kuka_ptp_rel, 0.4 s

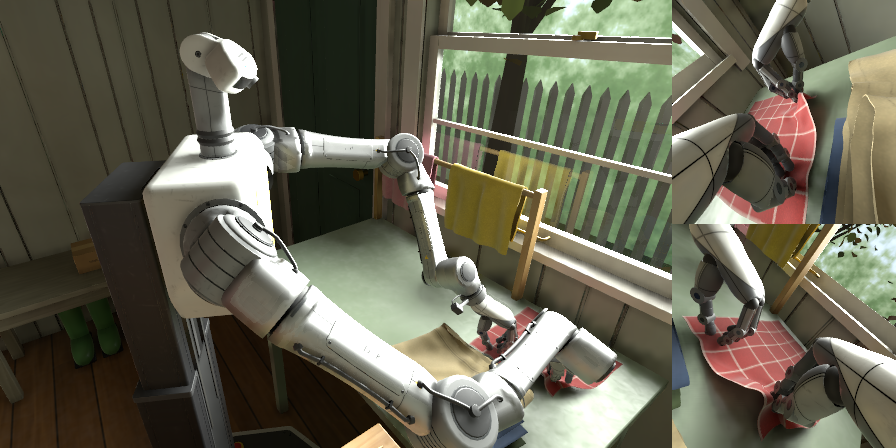R joints 47 30 -46 69 73 -47 -29, 759 -121 836, 7 11 -99, 54 83 13, 0, tips 18 46 134, 27 53 135, 9 54 136, -11 46 128. L joints 83 26 -127 86 14 -32 120, 674 4 815, 3 -1 -100, -92 39 -4, 8, tips 17 -42 132, 25 -66 134, 7 -66 135, -12 -64 131. Torso joints 798. Base. Camera 189 -732 1598, 9 88 -46, 99 -12 -2

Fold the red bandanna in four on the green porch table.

R: PTP_REL {A1 0.03, A2 -0.04, A3 0.00, A4 -0.11, A5 0.05, A6 0.00, A7 -0.08}
L: PTP_REL {A1 -0.43, A2 0.11, A3 0.44, A4 0.01, A5 -0.95, A6 -0.66, A7 0.20}
L: GRIP(1.1)
L: SET_thumb({thumb_x 0.4, thumb_y -5.7, thumb_z 0.2})
L: SET_index({index_x -0.1, index_y 5.7, index_z 0.4})
L: SET_middle({middle_x 0.0, middle_y 7.0, middle_z 1.0})
L: SET_ring({ring_x 0.0, ring_y 6.3, ring_z 0.1})
